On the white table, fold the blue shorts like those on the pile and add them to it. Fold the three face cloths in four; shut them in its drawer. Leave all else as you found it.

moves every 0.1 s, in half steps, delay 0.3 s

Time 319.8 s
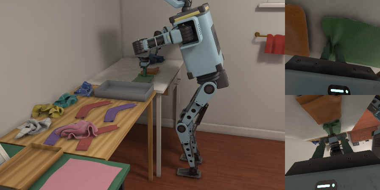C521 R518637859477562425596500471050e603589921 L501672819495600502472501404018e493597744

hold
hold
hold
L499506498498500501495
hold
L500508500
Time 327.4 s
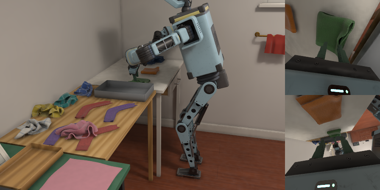C521 R518637859477562425596500471050e603589921 L484659768509587548472548417033e503591670

L496474487
L496476489
L499480490
L499486496
hold
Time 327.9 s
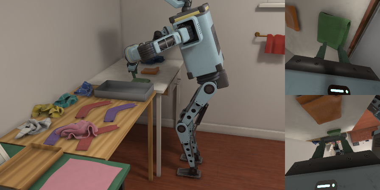C521 R518637859477562425596500471050e603589921 L482652764509587548472549417036e505587666

hold
hold
B499500500
B493500500
B482500500
B470501499
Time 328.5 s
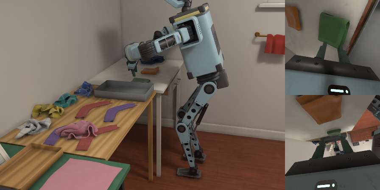C521 R518637859477562425596500471050e603589921 L482649763510587548472549417036e506586666

B458501499
B448502498
B442502498
B439502498
B438501499
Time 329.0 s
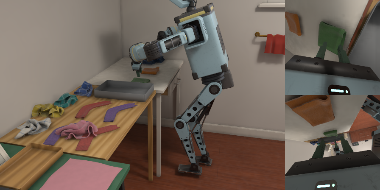C521 R532637855477562425596500471050e621589915 L496649758510587548472549417036e523586660

B439501499
B444501499
B451501498
B460501499
B471501499
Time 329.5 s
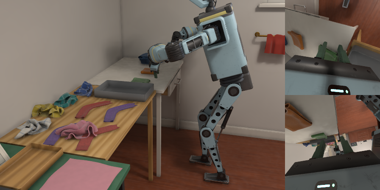C521 R565637845477562425595500470050e654589905 L529649749510587548472549417036e554586650

B484501500
hold
hold
hold
hold
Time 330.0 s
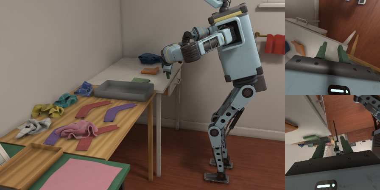C521 R582637839476562425595500470050e667589900 L545649743510587548471549418036e567586646

hold
hold
hold
R506506500508502504500
R514514498515502508497
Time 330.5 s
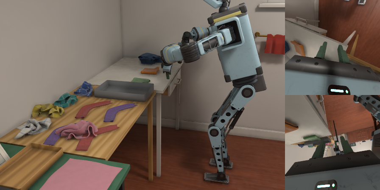C521 R581637840476562425595500470050e667589900 L544649744510587548471549418036e566586646

R518520496520504508500
R518522498521504508500
R518526498524504509500
R517530501525504511500
R515532501526504510500
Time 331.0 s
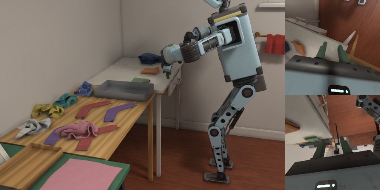C521 R584640839471569433594509468047e671586901 L544649744510587548471549418036e566586646

R513536502527504512496
R511538501529506512500
R509542503529506512500
R506542504530504513500
R504546505530504513496
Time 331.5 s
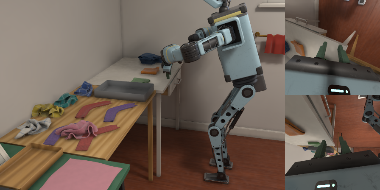C521 R588649839462579453592526469043e674585901 L544649744510587548471549418036e566586646

R498546507530508513500
R494548508529510512497
R492550507529512512500
R490550508527514512500
R488552508525514513500
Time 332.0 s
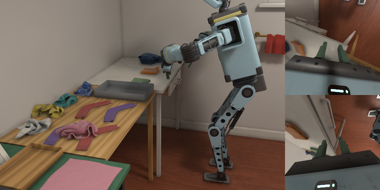C521 R589661840450583478585545474036e673593899 L544649744510587548471549418036e566586646

R487552506525512511496
R487552504522512510500
R487550504520512510500e482554472
R487546504520510508500e484548471
R487536504517508507500
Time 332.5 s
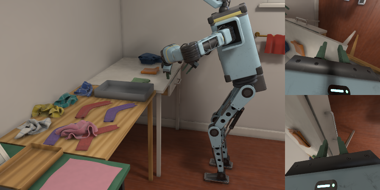C521 R586675842440580504577559476032e669610892 L544649744510587548471549418036e566586646

R492522502
hold
hold
hold
R496508501
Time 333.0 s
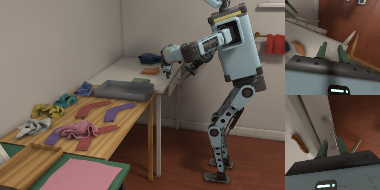C521 R583685843436574519571567479032e667619887 L544649744510587548471549418036e566586646

R494518502
R492522501
R489524504
R487526504
R485526505
